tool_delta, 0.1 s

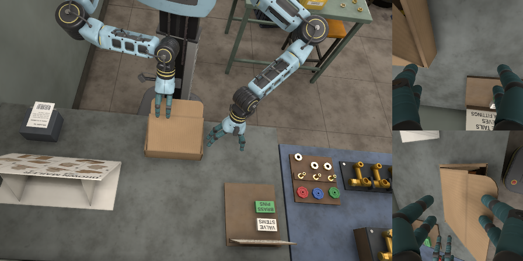R -20 841 517, -2 94 -34, 4 34 94, 69, tips 18 -42 131, 19 42 131, -19 42 131, -19 -42 131. L 224 929 426, -12 95 -29, 99 11 -4, 112, tips 19 66 131, 19 -66 131, -19 -66 131, -19 66 131. Base. Camera 1062, 10 89 45, 99 -12 0

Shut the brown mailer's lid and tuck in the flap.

R500500500500500500501t500500500i500501500m500501499r500499500 L462481515506529498500t500500500i500501500m500500500r500500500 B500500500
